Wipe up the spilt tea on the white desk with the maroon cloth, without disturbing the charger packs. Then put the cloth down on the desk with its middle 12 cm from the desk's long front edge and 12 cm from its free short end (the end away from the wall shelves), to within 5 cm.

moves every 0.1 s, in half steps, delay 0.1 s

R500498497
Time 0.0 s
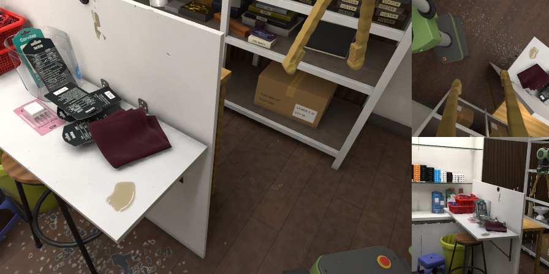C545 R548561352499600499401499483096e673454297

R490506495500498500500
R473516494500494500500
R454530492500490500500
R438540490500490500500
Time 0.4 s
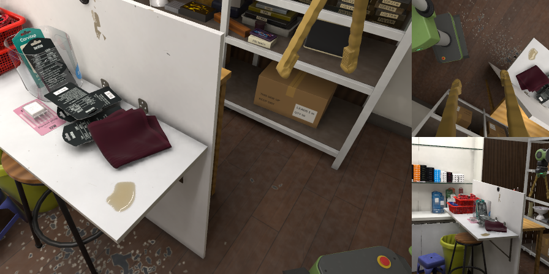C545 R545564351499600499402499481096e671454298

R424548489500490500500
R414554490500490500500
R409558489500490500500
R409560489500490500496
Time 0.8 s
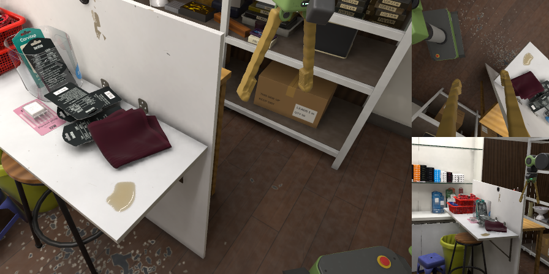C545 R526576349500600499404500472096e648455306

R411558492501490502500
R411558498501490502494
R410560504500490500500
R410562509498490501497
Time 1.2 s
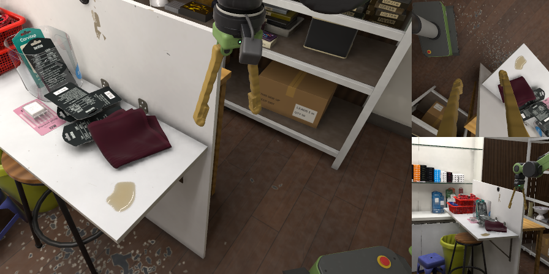C545 R510587349500600500406500466090e632458310

R414562519500490503500
R419562528501490502497
R418562537500490500500
R420558543500490500500
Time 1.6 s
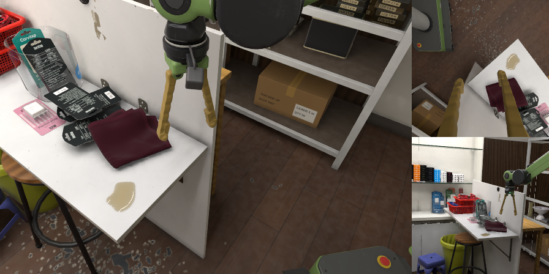C545 R492601354500600500409500460084e611466316

R424554550501490502500
R425554554501490502496
R429552559501490502500
R431554560501490502500
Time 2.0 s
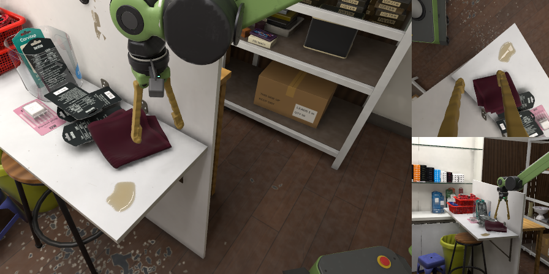C545 R476613365501600500412500453080e593478323

R440552552501492502500
R453550543501494502500
R470542529
R483534514
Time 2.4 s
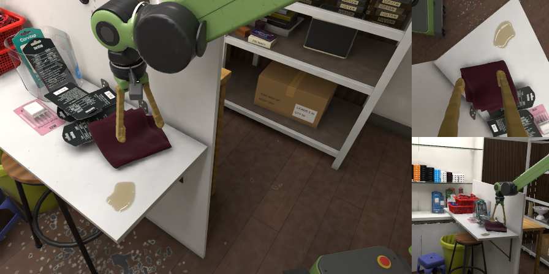C545 R465624375500600500414500448080e580490330

R494520502
hold
R499500498
hold
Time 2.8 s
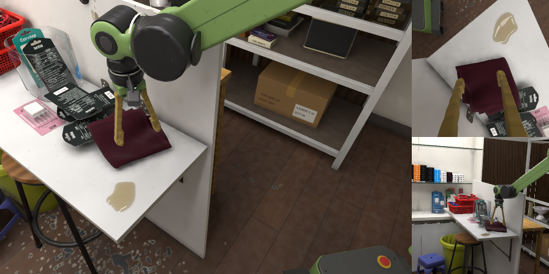C545 R463628377500600500414500448080e577494332

hold
hold
hold
R502496496
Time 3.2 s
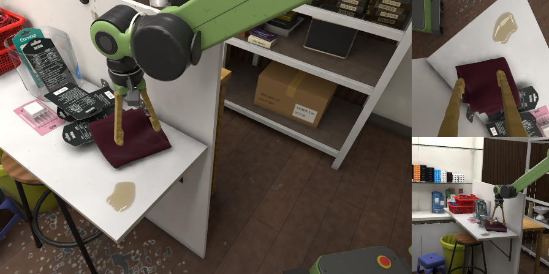C545 R463628377500600500414500448080e577494332

hold
hold
hold
R500502497
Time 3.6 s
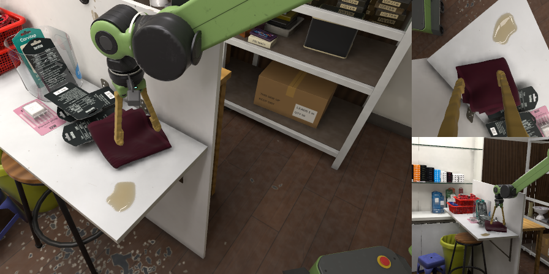C545 R463628377500600500414500448080e577493332

R499510496
R497522497
R496532495
R496536495
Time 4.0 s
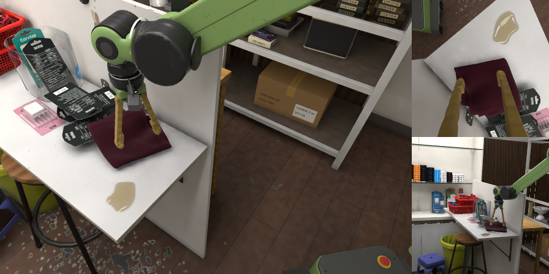C545 R463631376500600500414500448080e576495332

R496530495499500498500
R499520498
R499512498
R500506497
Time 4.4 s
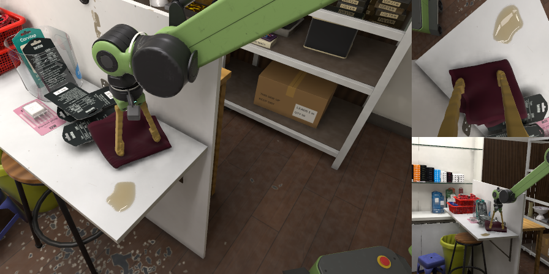C545 R462637376501600500414500448080e573498333

R500504497
hold
R502502499
R502504499
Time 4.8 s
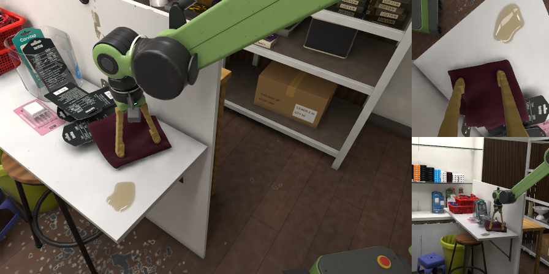C545 R462638376500600500414500448081e573499333

hold
R500502497500500500490
hold
R502502496500500500490
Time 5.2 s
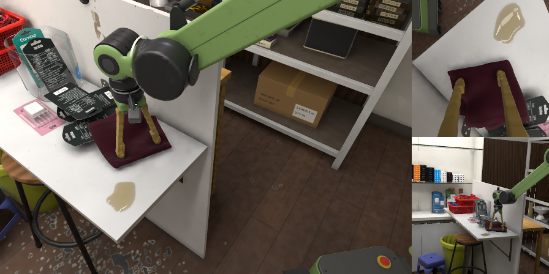C545 R462639376500600499414500448081e573499333

R502502496500500500490
R502502496502500499490
R502504496502500499490
R503504495502500499490
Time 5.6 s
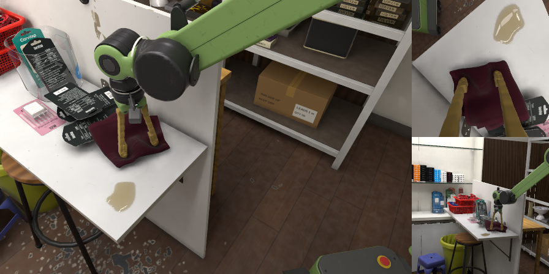C545 R462638375500600499414499448063e573499333

R505504496502500499490
R503504497502500499490
R503504497502500499490
R503504497500500497490
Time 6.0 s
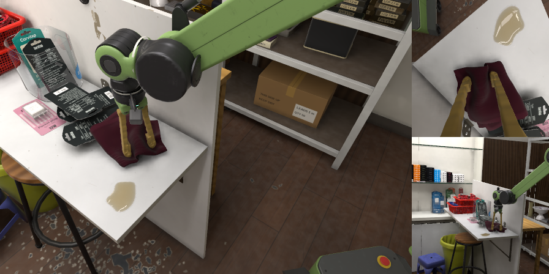C545 R463638375499600500414499449044e573498333

R502504496500500497490
R502504496502500499490
R502504496502500499490
R503504497502500499490
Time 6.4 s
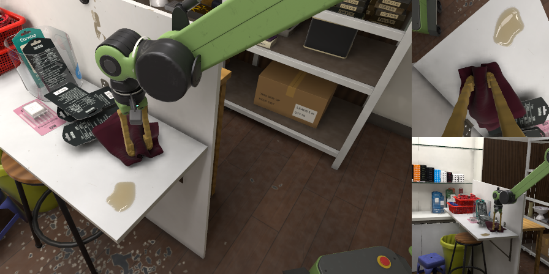C545 R463638374499600500414499449026e573498333

R503504497500500497490
R503504497500500500490
R500504497500500500492
R502504499502500499493
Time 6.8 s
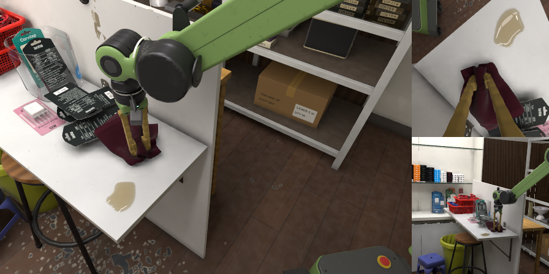C545 R463638374499600499414499449014e574498332

R499504498500498497494
R502504499502498499494
R502504499500500500494
hold
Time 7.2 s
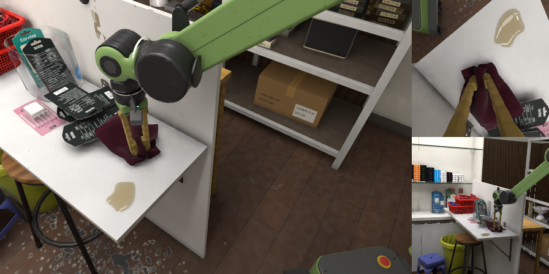C545 R463638374500600500414500448011e573498332

hold
R500504500
hold
R500494497
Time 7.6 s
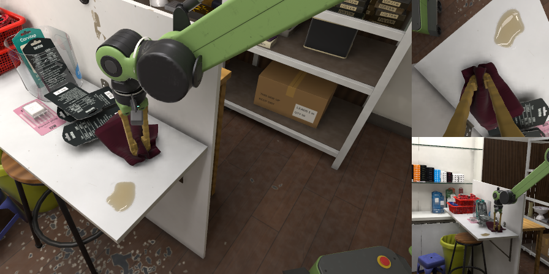C545 R463638374500600499414499448011e574498333

R500484494
R498474486
R497464469
R495462449
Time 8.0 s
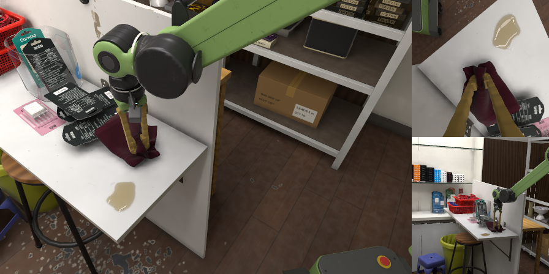C545 R463633371500600499414500448011e575495330

R492466427
R488476413
R489488409
R491502410
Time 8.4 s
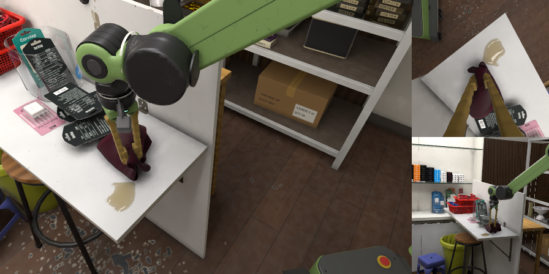C545 R461628355500600500414500449011e577491323

R490516416
R491524428
R494530444
R496530461
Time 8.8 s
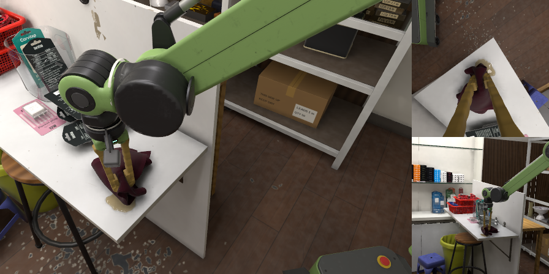C545 R460632341500600500414500449011e575492318

R497526479
R499520490
hold
hold
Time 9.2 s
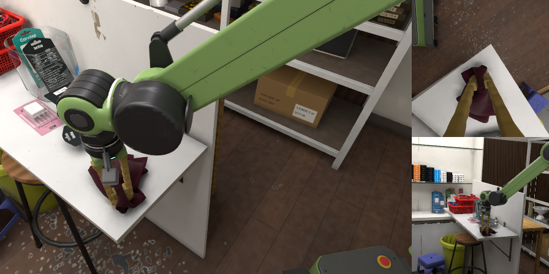C545 R459637337500600500414500448011e572494316

R500504497
hold
R502504499
R504504507
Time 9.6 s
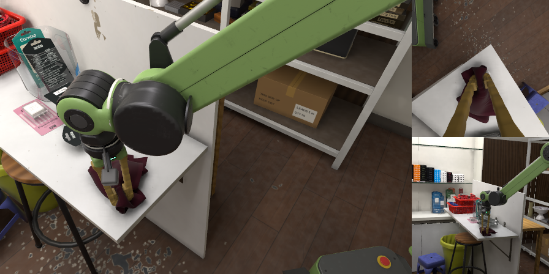C545 R459637337500600500414500448011e572494316

R507504518
R508504530
R507502539
R505502546
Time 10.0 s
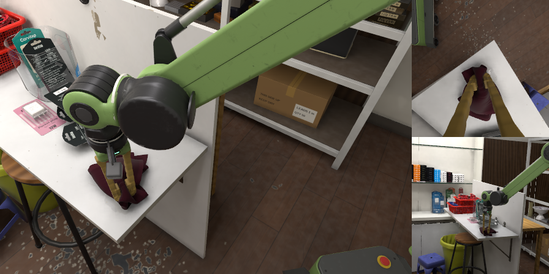C545 R460637342500600499414499448011e573494318

R499502548
R490504546
R478502532
R470502508
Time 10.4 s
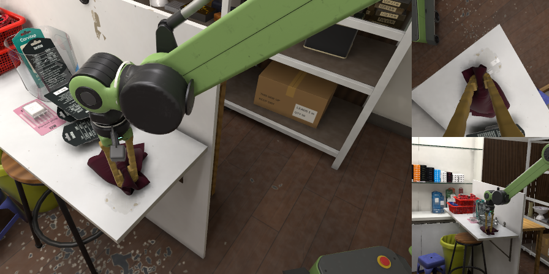C545 R459637350500600499414500449011e572495321

R468502485
R477502464
R486502454
R495502449
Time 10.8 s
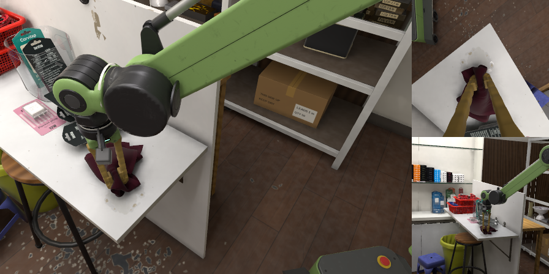C545 R454637347500600500414500449011e570498320

R501502449
R505502448
R509502450
R519502455
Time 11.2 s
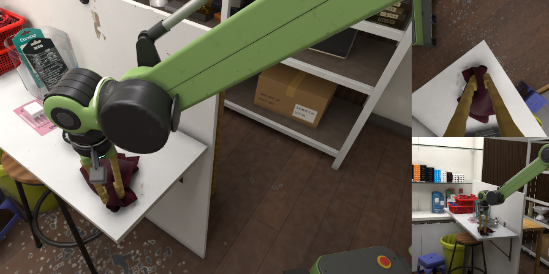C545 R454637337500600500414500448011e570497316

R525502468
R530502495
R528502520
R521502537
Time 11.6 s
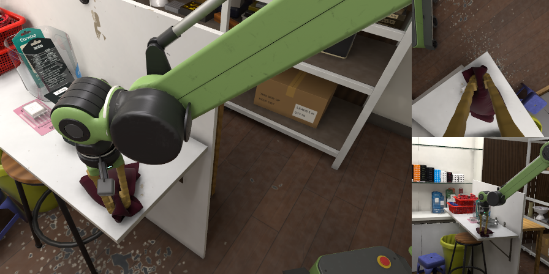C545 R459637333499600500414499448011e572494314

R511502546
R505502549
R501502550
R497502545
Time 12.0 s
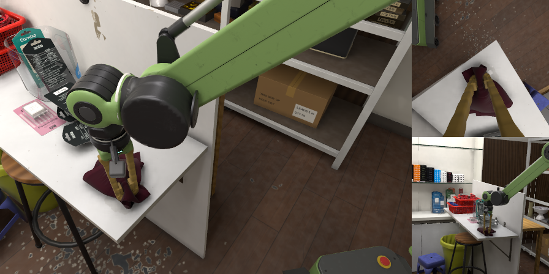C545 R461637342500600499414499448011e573494317

R497502539
R501502531
R506502522
R504502510
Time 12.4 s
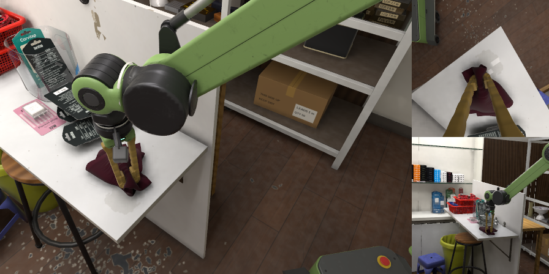C545 R461637349500600499414499448011e573495321

hold
hold
hold
hold
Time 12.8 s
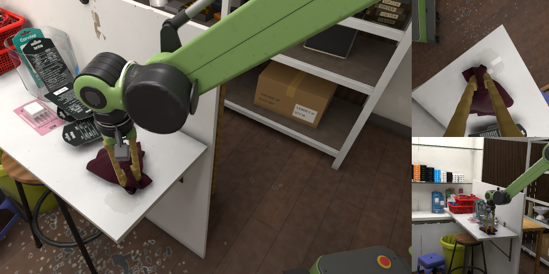C545 R461637350500600499414500448011e573494321

R501502502
hold
hold
hold
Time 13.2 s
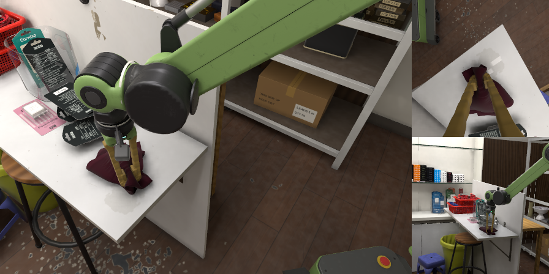C545 R461637350500600499414500448011e573494321

R502498499500500500537
hold
R500500500
hold
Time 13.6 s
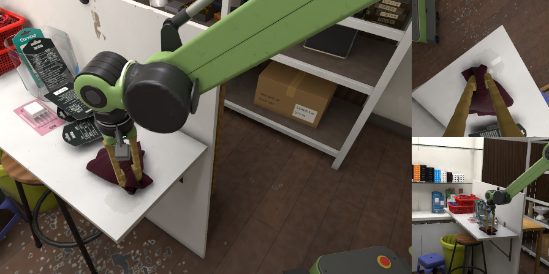C545 R461636350500600499414499448021e573494321

hold
hold
hold
hold
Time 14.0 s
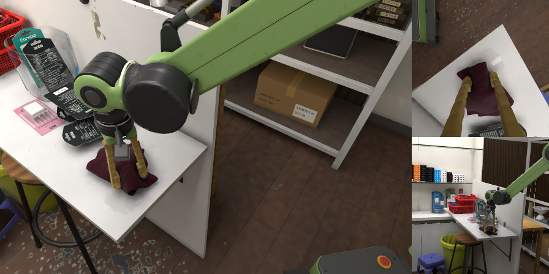C545 R461637350500600499414499448048e573494321

R500498497500500500516
R502496499
R500492500502500499524
R500480500
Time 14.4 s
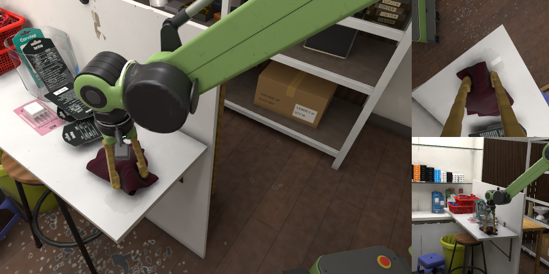C545 R461636350500600499414500448051e573494321

R502468499500500500526
R505448496
R508430493500500500518
R517416486
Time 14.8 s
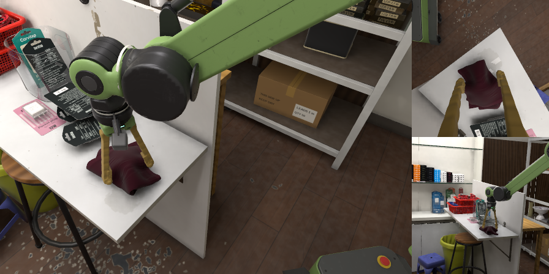C545 R462626350500600499414500448087e578489320

R524406479501500502510
R535412473
R542428466
R541450467
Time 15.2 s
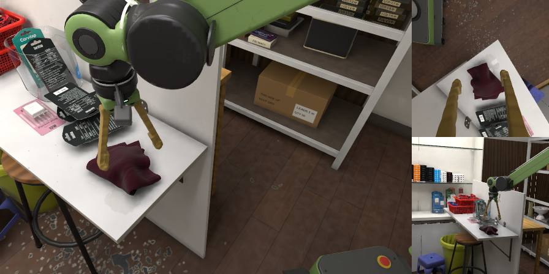C545 R469609345500600500414500448096e590479316

R535468473
R522484483
hold
R500498497
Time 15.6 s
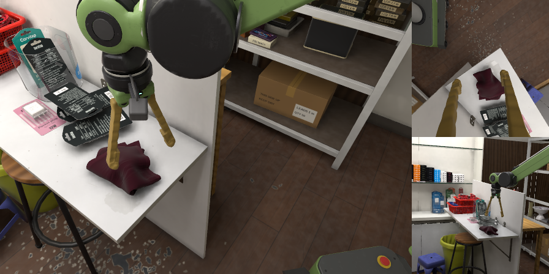C545 R474604341499600500414499448096e595475314

hold
hold
hold
hold
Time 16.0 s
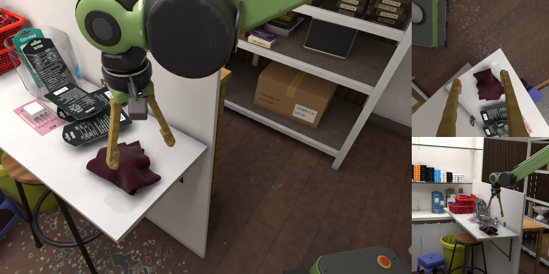C545 R473604341500600500414500448096e595475314

hold
hold
hold
hold
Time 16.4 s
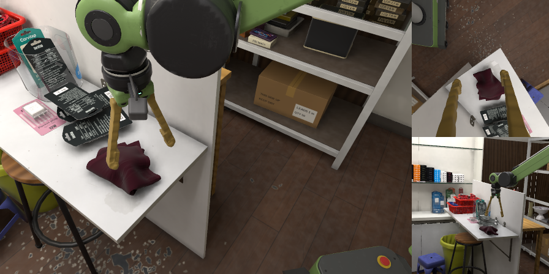C545 R473604341500600500414500448096e595475314

hold
hold
hold
hold
